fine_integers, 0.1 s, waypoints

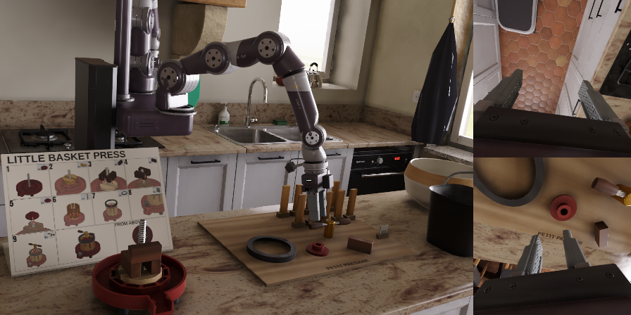R 341 -597 137, 9 -19 -98, 89 46 -1, 37. L 191 415 352, 0 0 -100, 0 100 0, 94. Base. Camera -545 -1574 623, 50 82 -26, 86 -50 10
34102,-59711,13728,15348,25363,-1734,3691,19114,41498,35232,-1,-31408,2,9400,0,0,0

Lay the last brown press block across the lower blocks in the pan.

44797,-59102,10989,14075,25947,-1518,3691,19149,41493,35223,-1,-31411,13,9400,21,-3,0
